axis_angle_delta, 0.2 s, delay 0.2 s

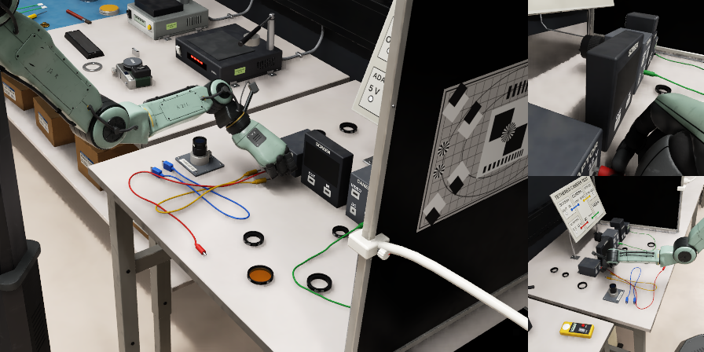R 563 -489 24, 35 -31 -88, -65 -76 0, 0, tips 23 41 129, 25 66 131, 8 54 76, -14 52 68. Base. Camera -1091 -648 1098, 83 10 -55, 15 -99 5

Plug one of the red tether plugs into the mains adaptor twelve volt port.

position: 0.3 -0.1 0.0; rotation: 0.00 -0.01 -1.00 3.1; gripper: 0.0; thumb: 0.2 1.2 -0.6; index: 0.2 -1.2 -0.7; middle: 0.0 0.0 0.0; ring: 0.0 0.0 -0.1
base: 0.0 0.0 0.0
